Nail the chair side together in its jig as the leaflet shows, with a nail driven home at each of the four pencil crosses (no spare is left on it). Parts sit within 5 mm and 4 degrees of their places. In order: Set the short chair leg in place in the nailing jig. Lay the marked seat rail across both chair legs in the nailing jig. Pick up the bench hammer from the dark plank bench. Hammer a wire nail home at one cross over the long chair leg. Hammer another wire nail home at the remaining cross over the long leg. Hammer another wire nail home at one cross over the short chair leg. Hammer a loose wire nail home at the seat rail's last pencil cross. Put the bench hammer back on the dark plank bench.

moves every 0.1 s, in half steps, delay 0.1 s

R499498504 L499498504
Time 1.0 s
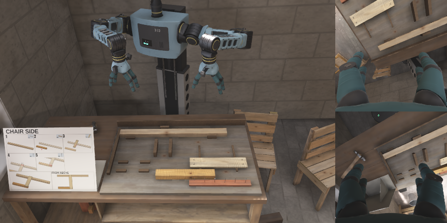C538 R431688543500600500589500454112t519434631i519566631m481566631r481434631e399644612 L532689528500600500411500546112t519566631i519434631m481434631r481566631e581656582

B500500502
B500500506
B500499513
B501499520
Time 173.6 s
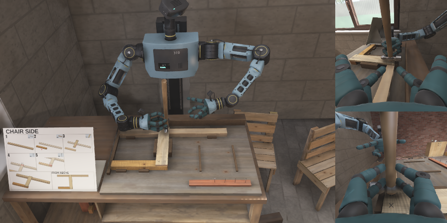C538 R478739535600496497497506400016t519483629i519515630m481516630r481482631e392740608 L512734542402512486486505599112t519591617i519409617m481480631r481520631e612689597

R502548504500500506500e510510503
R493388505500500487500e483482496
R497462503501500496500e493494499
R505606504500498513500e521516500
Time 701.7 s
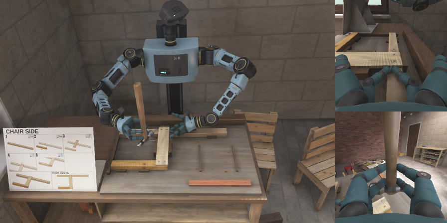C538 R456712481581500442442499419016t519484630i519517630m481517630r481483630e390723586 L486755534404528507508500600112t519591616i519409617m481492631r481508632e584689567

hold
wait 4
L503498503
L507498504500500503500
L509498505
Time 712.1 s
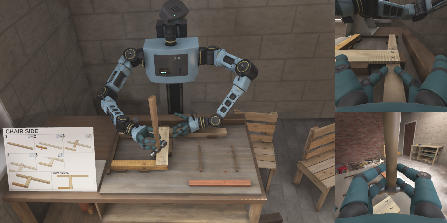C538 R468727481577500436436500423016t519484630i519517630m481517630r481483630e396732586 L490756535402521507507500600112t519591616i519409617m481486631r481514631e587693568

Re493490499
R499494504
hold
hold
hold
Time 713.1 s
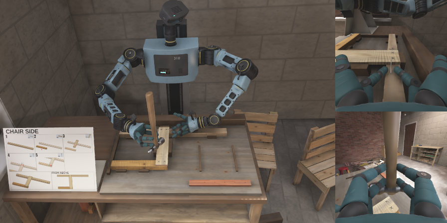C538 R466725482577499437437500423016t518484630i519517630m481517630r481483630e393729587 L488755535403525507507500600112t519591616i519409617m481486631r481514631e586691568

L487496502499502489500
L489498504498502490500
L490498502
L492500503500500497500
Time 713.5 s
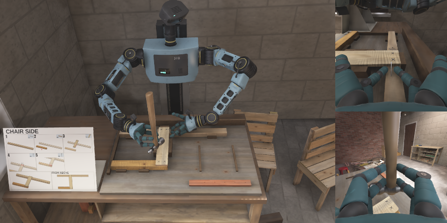C538 R466725482577499437437500423016t518484630i519517630m481517630r481483630e393729587 L486755535405530508508500600112t519591616i519409617m481486631r481514631e584688567

L495500503
L497500503
hold
hold
hold
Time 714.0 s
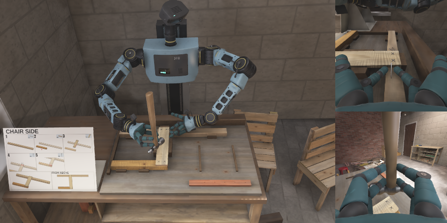C538 R466725482577499437437500423016t518484630i519517630m481517630r481483630e393729587 L485756535405531508508500600112t519591616i519409617m481486631r481514631e583688567

L500500503
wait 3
Lm500506500r500494500
hold
Lr500495500
hold
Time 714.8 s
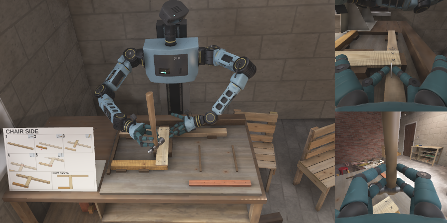C538 R466725482577499437437500423016t518484630i519517630m481517630r481483630e393729587 L485756535405531508508500600112t519591616i519409617m481490631r481509631e583688567

hold
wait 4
L500496503
L500492503
L502488504
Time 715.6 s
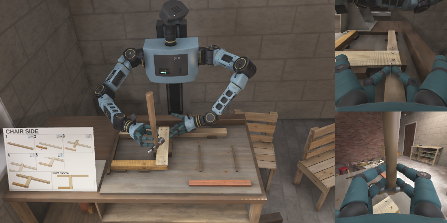C538 R466725482577499437437500423016t518484630i519517630m481517630r481483630e393729587 L485755535405531508508500600112t519591616i519409617m481491631r481508631e583688567

L502482504
L496476505
L487472502499498502500
L470480504499492507500
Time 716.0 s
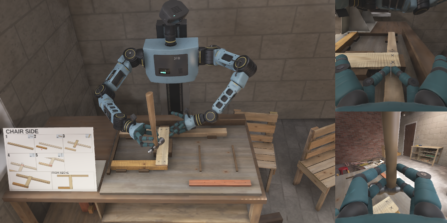C538 R466725482577499437437500423016t518484630i519517630m481517630r481483630e393729587 L485753535405531508508500600112t519591616i519409617m481491631r481508631e584686567

L452488507499488510500
L441496507501486514500
L435498508500484516500
L435500508498482517500
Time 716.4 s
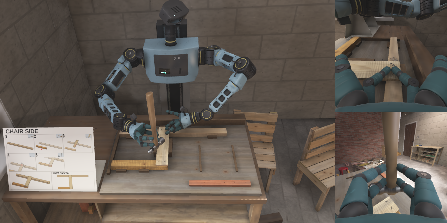C538 R466725482577499437437500423016t518484630i519517630m481517630r481483630e393729587 L477750535403525501501500600112t519591616i519409617m481491631r481508631e583693566

L437500509500482516500
L447502507500486513500
L459500507499488510500e487554497
L475500505e493532499
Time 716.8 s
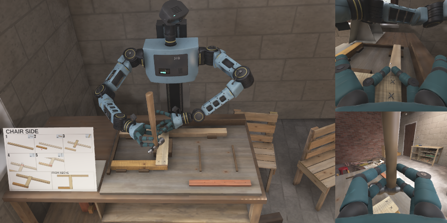C538 R466725482577499437437500423016t518484630i519517630m481517630r481483630e393729587 L467750536402517493492500600112t519591616i519409617m481491631r481508631e582703565

hold
hold
hold
L503504503
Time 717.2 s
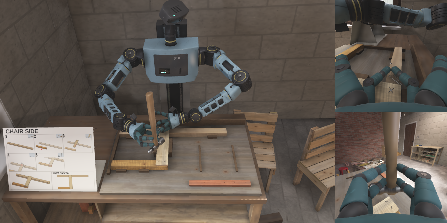C538 R466724482577499437437500423016t518484630i519517630m481517630r481483630e393729587 L463750536402514489489500599112t519591616i519409617m481491631r481508631e582707565

L504508501
L506512500501500498500
L506512500500500497500
L506508502
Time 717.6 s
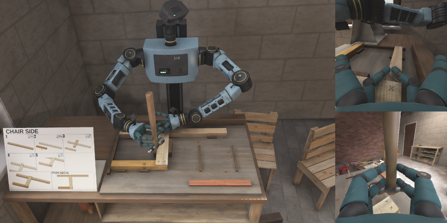C538 R466725482577499437437500423016t518484630i519517630m481517630r481483630e393729587 L464752536402515489489500599112t519591616i519409617m481491631r481508631e582707565

L507502504
L507496504500500503500
L507494504
L507492504499500504500
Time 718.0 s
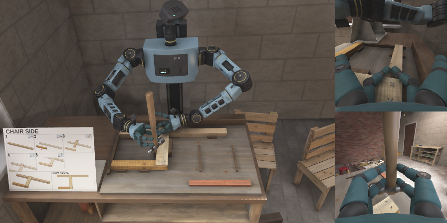C538 R466725482577499437437500423016t518484630i519517630m481517630r481483630e393729587 L465752536402515489489500599112t519591616i519409617m481491631r481508631e582707566

L507492504499500504500
L509492505499500507500
L509494505
L510496503
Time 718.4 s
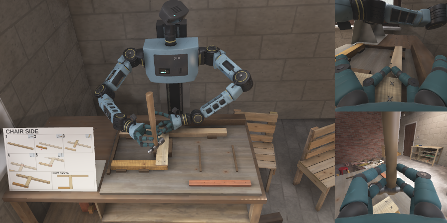C538 R466725482577499437437500423016t518484630i519517630m481517630r481483630e393729587 L466751536401512489489500599112t519591616i519409617m481491631r481508631e583707566

L510496503
L510496503
L510496503
hold
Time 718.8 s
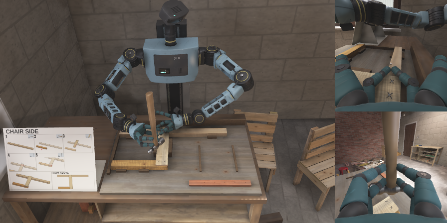C538 R466725482577499437437500423016t518484630i519517630m481517630r481483630e393729587 L468751536401511489489500599112t519591616i519409617m481491631r481508631e585707567

L506498502
L503498503499500502500
hold
L500496503
